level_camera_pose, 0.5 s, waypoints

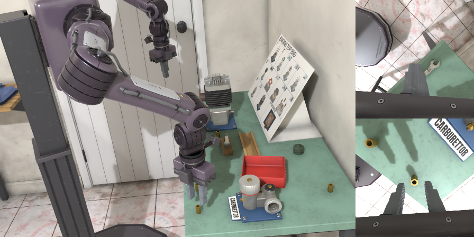R -25 698 839, 0 100 0, 74 0 -67, 32. L -122 604 1559, 0 100 0, 78 0 63, 0. Base. Camera 755, -5 47 88, 99 11 0
R494675460500600500574500433032 L469651640500600500578500563000 B500500500

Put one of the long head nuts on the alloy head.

R493682460500600500564500423032
